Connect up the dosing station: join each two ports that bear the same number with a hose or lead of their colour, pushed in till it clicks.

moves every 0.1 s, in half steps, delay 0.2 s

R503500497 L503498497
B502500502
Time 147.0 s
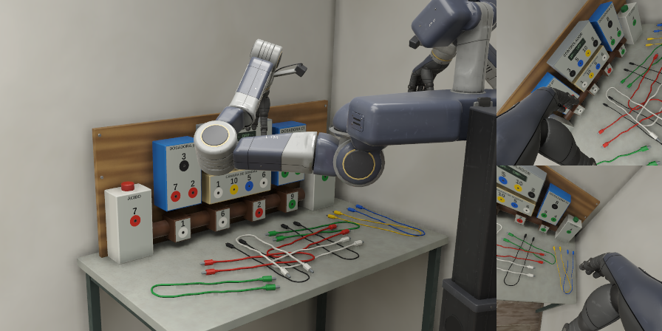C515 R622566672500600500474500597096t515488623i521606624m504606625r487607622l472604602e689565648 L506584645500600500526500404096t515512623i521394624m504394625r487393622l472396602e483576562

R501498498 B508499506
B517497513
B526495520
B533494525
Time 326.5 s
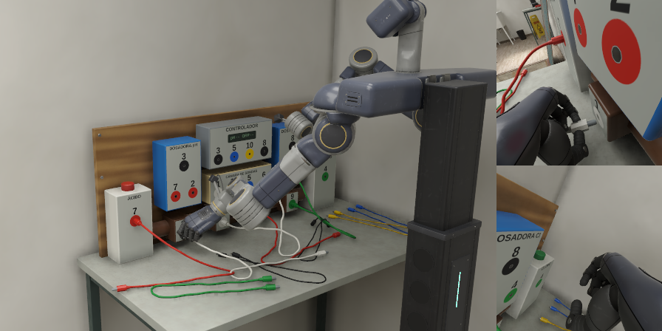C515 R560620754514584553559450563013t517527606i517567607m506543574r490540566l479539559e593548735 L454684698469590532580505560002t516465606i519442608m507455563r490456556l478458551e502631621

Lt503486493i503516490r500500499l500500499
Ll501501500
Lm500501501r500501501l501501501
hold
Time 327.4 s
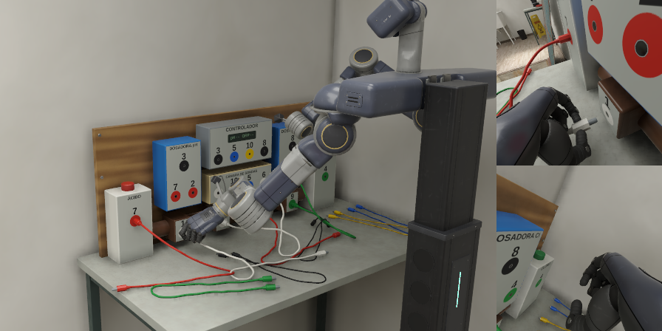C515 R560620753514583553559450564013t517527606i517567607m506543574r490540566l479539559e593548735 L456684696470590532580505560003t519466606i519442608m507455562r490457556l478458550e502632619

hold
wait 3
L497498503497496497500
L495498509491492495500
L494498510490490494500
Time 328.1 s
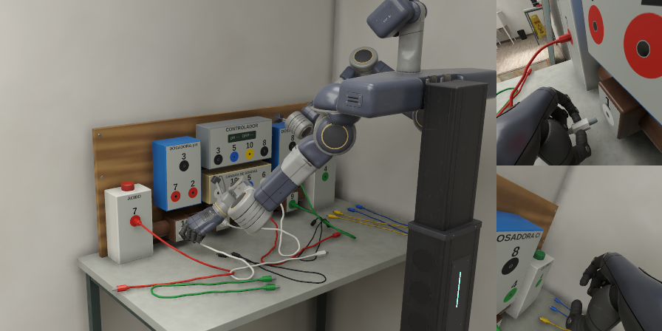C515 R560620753514583553559450563013t517527606i517567607m506543574r490540566l479539559e593548735 L455684696470590531579505561003t519466606i519442608m507455562r490457556l478458550e502632620

L494500510491492495500
L495498509495496496500
L499498504498498499500
L497496503
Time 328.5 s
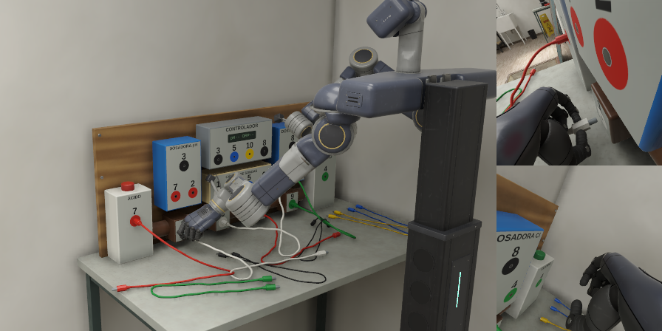C515 R560620754514584553558450564013t517527606i517567607m506543574r490540566l479539559e593548735 L454685699472593524576506565003t519466606i519442608m507455562r490457556l478458550e501629627

L496498505
L498498506
L499498504
L498498506
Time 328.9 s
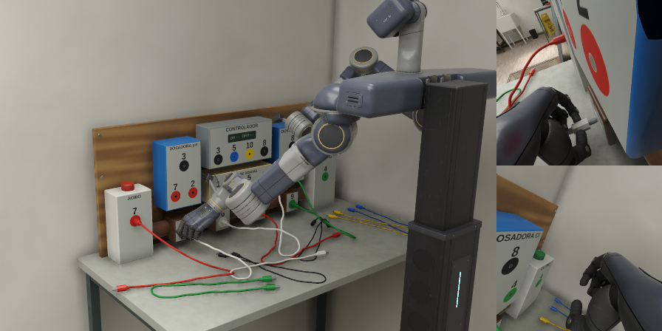C515 R560620753514583553558450564013t517527606i517567607m506543574r490540566l479539559e593548735 L453685700472593524575506565003t519466606i519442608m507455562r490457556l478458550e501629629

L496498507
L495498509
L495498509t502482491i503519487m500500501
L495498509t503480489i504522485
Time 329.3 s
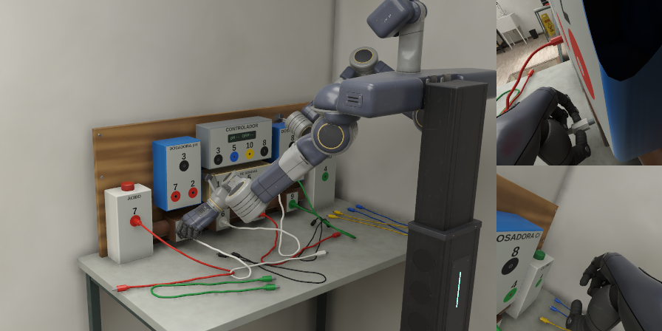C515 R560620753514583553559450563013t517527606i517567607m506543574r490540566l479539559e593548735 L452685701472593523575506566003t518466606i519442608m507455562r490457556l478458550e500628630

Lt504477486i505524482
Lt505474484i506526480
Lt505472481i507527477
Lt505471480i507528476
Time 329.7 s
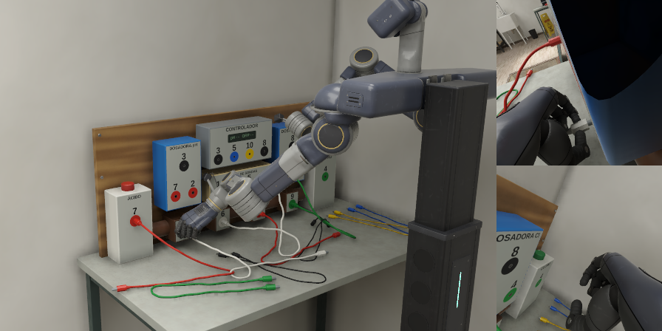C515 R560620754514583553558450564013t517527606i517567607m506543574r490540566l479539559e593548735 L451685701472593524575506565002t517466606i518442608m507455563r490457556l478458550e500628631

L498496506500500500500
L495496512500498500500
L494496516500496500500
L494496519
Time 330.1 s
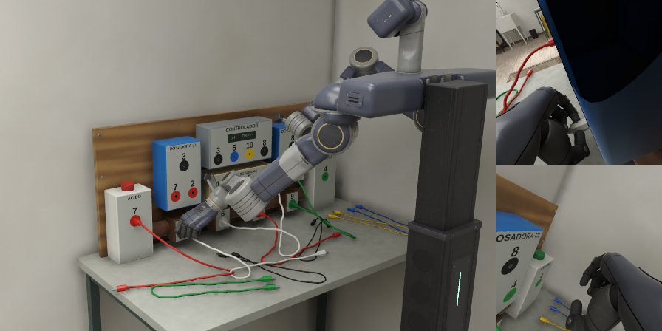C515 R560620753514583553559450563013t517527606i517567607m506543574r490540566l479539559e593548735 L451685702472593523575506566002t516465605i518442608m507455563r490457556l478458550e500627632

L492496522502498501500
L490496523502498501500t508473482i508530476
L488496526t507473481i507530477
L492496525502500501500
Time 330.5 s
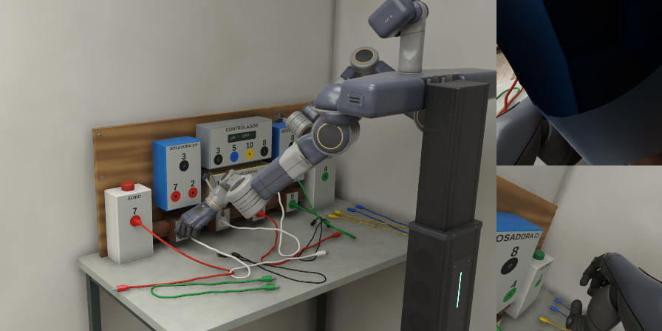C515 R560619753514583553558450563013t517527606i517567607m506543574r490540566l479539559e593548735 L450685703471593522572506569001t515464605i518441608m507455563r490457556l478458550e501626636

L490496523502500501500
hold
hold
L495496515t507481488i506525484
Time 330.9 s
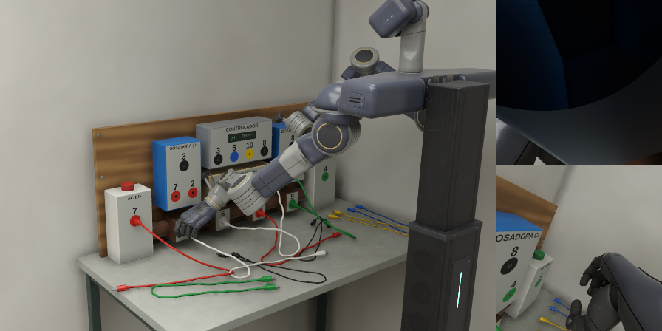C515 R560619753514583553559450563013t517527606i517567607m506543574r490540566l479539559e593548735 L449685704470593522571506570000t512462604i518439608m507455563r490457556l478458550e501626638

L498496509t503493497i502510496
L502496504t500501500i500500501
L504494501t500502500i500498500e494496492
L508488494t500503500i500498499
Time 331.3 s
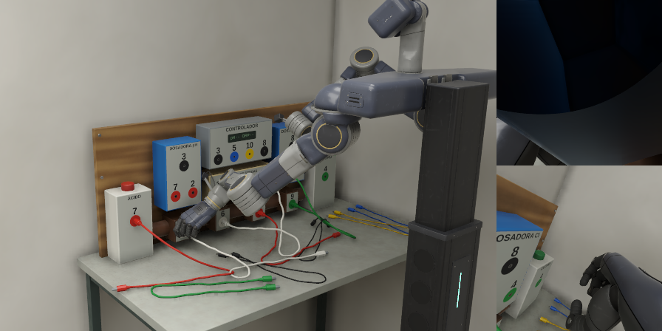C515 R560620754514583553559450563013t517527606i517567607m506543574r490540566l479539559e593548735 L449684704470593522571506570002t512463604i518439609m507455563r490457556l478458550e501626637

L516480485t500504501i500498499
L529464469t502507501i499496499m500501505r500502504l501502504
L537452453t504506502m500501506r500501504l500501503
L545444441i500498500m500500506r500502507l501502505e498510441
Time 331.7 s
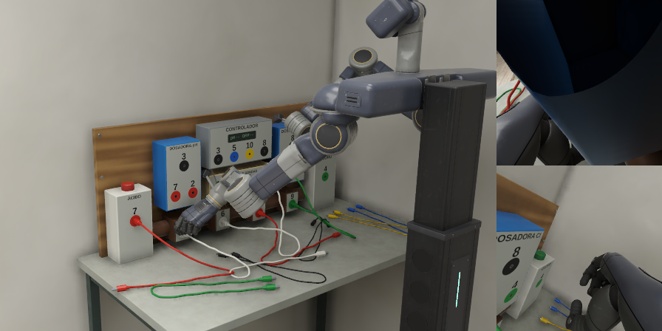C515 R560620754514584553559450563013t517527606i517567607m506543574r490540566l479539559e593548735 L452680701470593523572506569008t512468605i518435608m507455564r490457557l478459551e499627632

L550442438t503502501m500500506r500501504e501508440
L543452447i500501500m500500505r500500503l500500502e503508453
L531466464m500501504r500500502l500500502e502506470
L518484482t501500500r500500502
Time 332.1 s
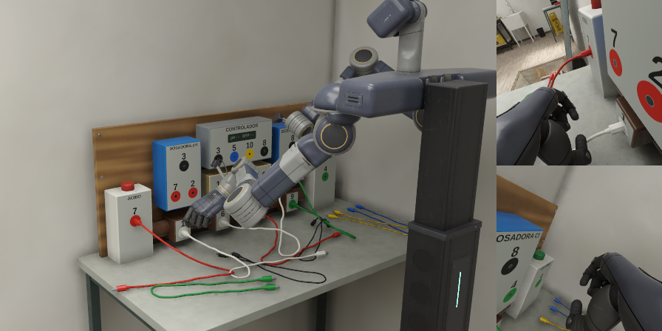C515 R560620753514583553559450563013t517527606i517567607m506543574r490540566l479539559e593548735 L462669689470593523572506569013t516473606i517433608m507456572r490459563l478460556e500629619

Lr500501503
Ll500500502
hold
hold
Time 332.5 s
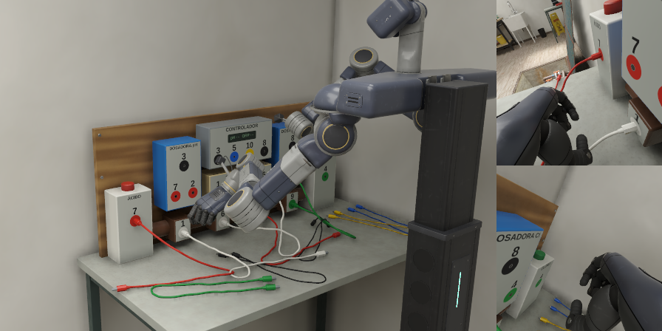C515 R560620754514584553559450564013t517527606i517567607m506543574r490540566l479539559e593548735 L464667686470593522572506569013t517473606i517433608m507457574r490460566l478461558e500630617

Ll501500501
B500502502
B500509509
B499519518
L497500495 B498528527
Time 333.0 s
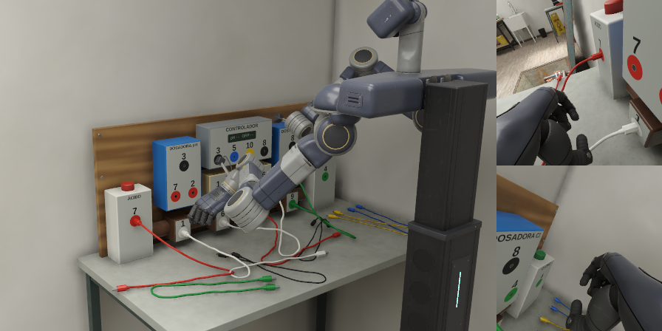C515 R558620753513584553558450564013t517527606i517567607m506543574r490540566l479539559e591548734 L463666685470593522571507570012t517473606i517434608m507457574r490460566l479461560e499630615

B496537536
B495545544
B495551550
B495555555
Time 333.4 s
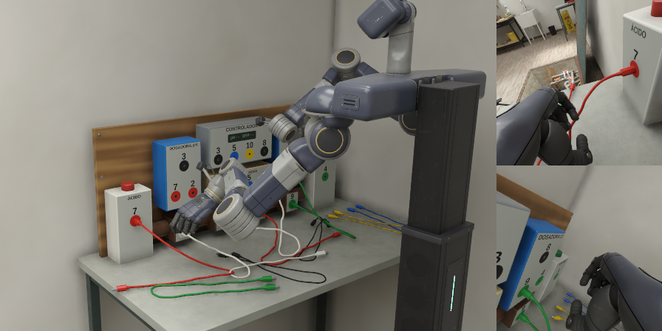C515 R535620736508584554551450570013t517527606i517567607m506543574r490540566l479539559e570548721 L447667658468593519563506577012t517473606i517434608m507457574r490460566l479461560e491630592

B494559559
B493562561
B492563562
B493562562
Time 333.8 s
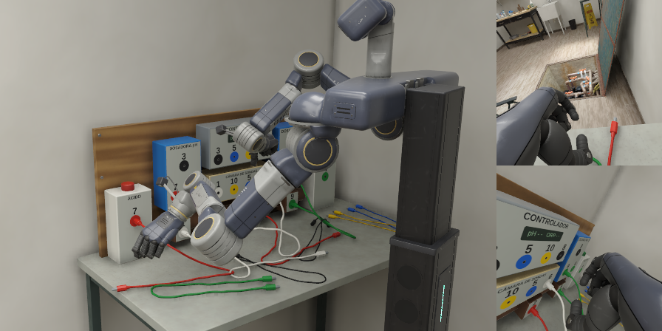C515 R500620703498584555538450578013t517527606i517567607m506543574r490540566l479539559e537548694 L427667611465593513549506587012t517473606i517434608m507457574r490460566l479461560e482630554

B493559559
B494555555
B495550550
B496544544
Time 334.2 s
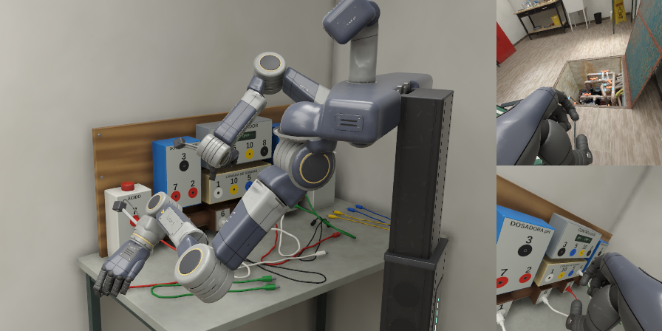C515 R472619662489583554523449583013t517527606i517567607m506543574r490540566l479539559e510548661 L417666559463593507532506594012t517473606i517434608m507457574r490460566l479461560e481630513

B497536536
B498528527
B499519518
B499509509
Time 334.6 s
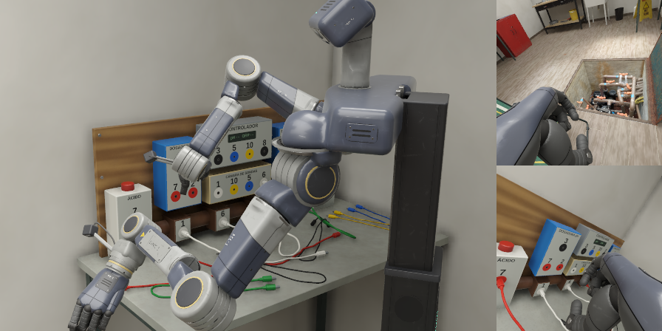C515 R456620634483583553513449585013t517527606i517567607m506543574r490540566l479539559e495548638 L413667525463593503521506598012t517473606i517434608m507457574r490460566l479461560e483630488

hold
hold
hold
hold
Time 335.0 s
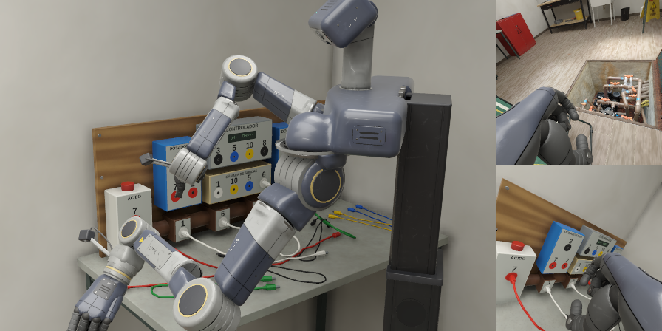C515 R456620632482584552512450586013t517527606i517567607m506543574r490540566l479539559e494548635 L415666522463593502520506598012t517473606i517434608m507457574r490460566l479461560e484630485

hold
hold
hold
hold
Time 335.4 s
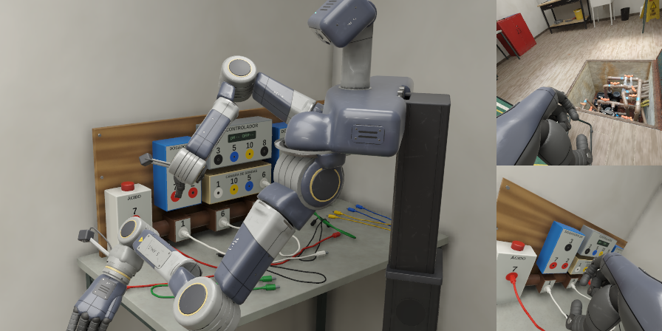C515 R456620631482583552512449585013t517527606i517567607m506543574r490540566l479539559e494548635 L414667521463593502520506598012t517473606i517434608m507457574r490460566l479461560e484630485

hold
R496510499497496503500 L509494505502508501500
R487524497493492505500 L518490510502518501500
R474546494488488508500 L531484516503534503500
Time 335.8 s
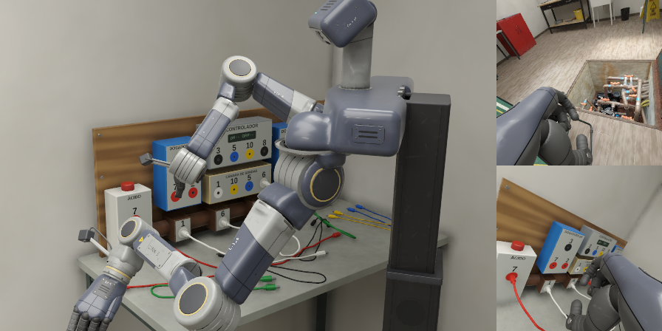C515 R455621631480584551512450586013t517527606i517567607m506543574r490540566l479539559e493548635 L415666522463593503522506597012t517473606i517434608m507457574r490460566l479461560e484630484

R462566492482482511500e491532508 L540476521505546504500e543498450
R452580491478478513500e489538509 L545472525506552505500e547490442
R448586490476478513500e490554523 L543474526507550504500e544486445
R448582490475478510500e495578546 L533482520506538502500
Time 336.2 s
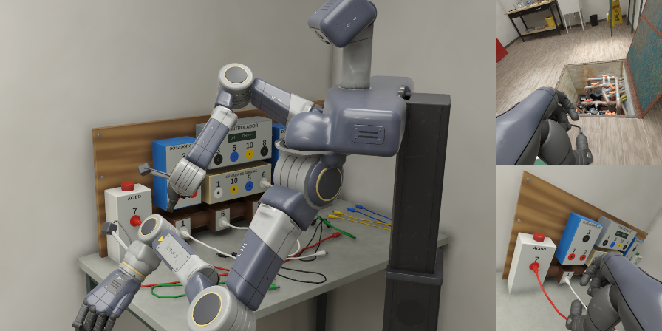C515 R446634629469587538504462592013t517527606i517567607m506543574r490540566l479539559e491555637 L422662526464591518551504586012t517473606i517434608m507457574r490460566l479461560e493630474

R454574492478480510500e500590550 L522488514503524500500
R467554495485486508500e505576541 L512494508500512500500
R481532497489490507500e508550531
R493514499e505524515
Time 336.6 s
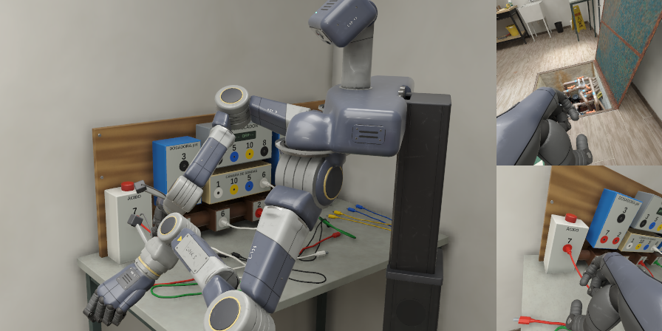C515 R436650626459589520493476597013t517527606i517567607m506543574r490540566l479539559e491571645 L427659530467591527568502574012t517473606i517434608m507457574r490460566l479461560e498627468

Re502506504
L503498500
hold
hold
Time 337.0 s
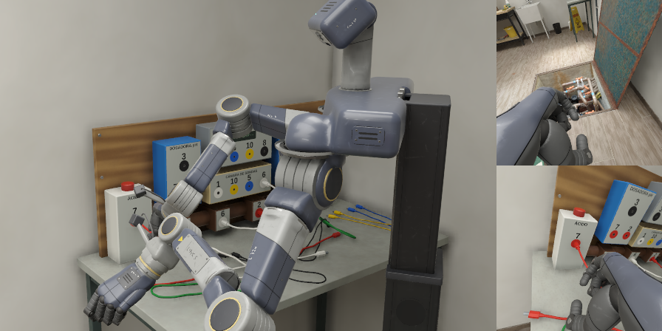C515 R434652626457589516491478597013t517527606i517567607m506543574r490540566l479539559e492574647 L427659530467591527568502574012t517473606i517434608m507457574r490460566l479461560e498628468

R502500501
hold
L502500501
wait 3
Re504522511
Re513558527
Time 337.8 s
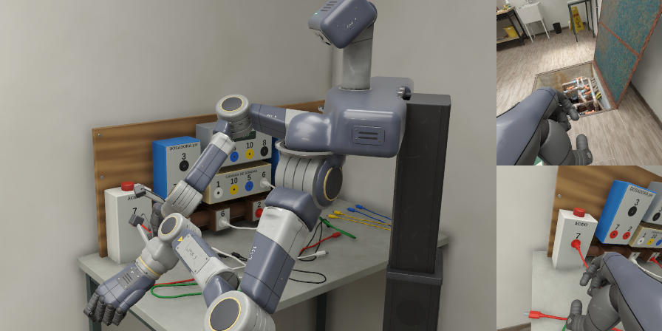C515 R434652626457589516491478597013t517527606i517567607m506543574r490540566l479539559e492574647 L427659530467591527568502574012t517473606i517434608m507457574r490460566l479461560e498628468

Re521580534
Re523588525 L503498503
Re525588516
Re528584511
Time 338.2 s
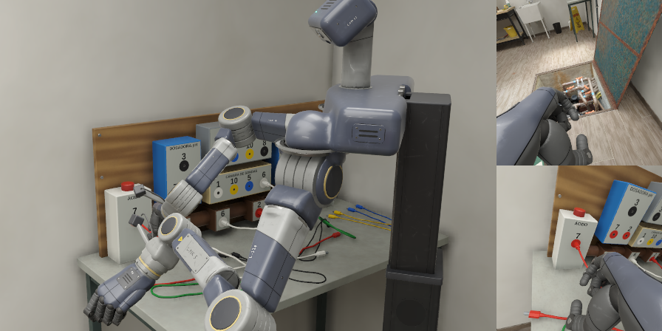C515 R434652626458589516491478597013t517527606i517567607m506543574r490540566l479539559e496589653 L427660530467591527567502574012t517473606i517434608m507457574r490460566l479461560e498628468

Re530584502
Re532584493
Re533580486
Re534576479
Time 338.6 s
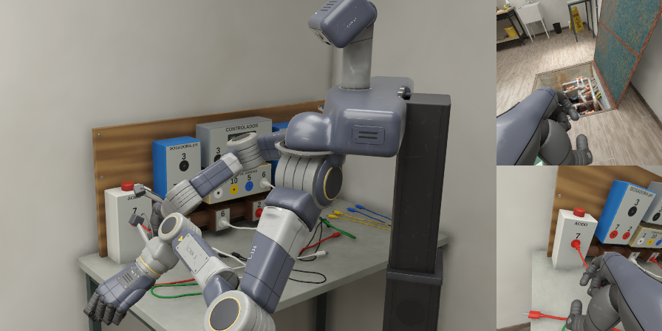C515 R434652626458589516491478597013t517527606i517567607m506543574r490540566l479539559e502608654 L427659530467591527568502574012t517473606i517434608m507457574r490460566l479461560e498628468

Re535574472
Re533570465
Re534564460
R501498498e533558455
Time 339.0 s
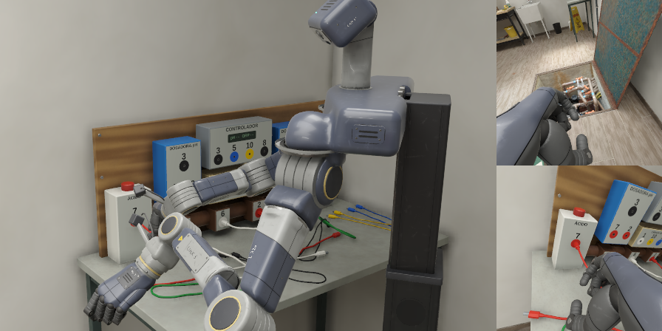C515 R434652626458589516491478597013t517527606i517567607m506543574r490540566l479539559e510624648 L427659530467591527567502574012t517473606i517434608m507457574r490460566l479461560e498628468

Re532554451
Re530548449
Re526538454
R503500503
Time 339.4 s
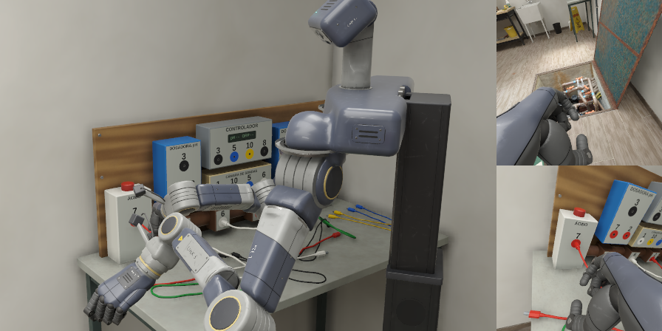C515 R434652625458589516491478597013t517527606i517567607m506543574r490540566l479539559e516636638 L427659530467591527567502574012t517473606i517434608m507457574r490460566l479461560e498628468

R503500503
hold
hold
R496510499496494502500
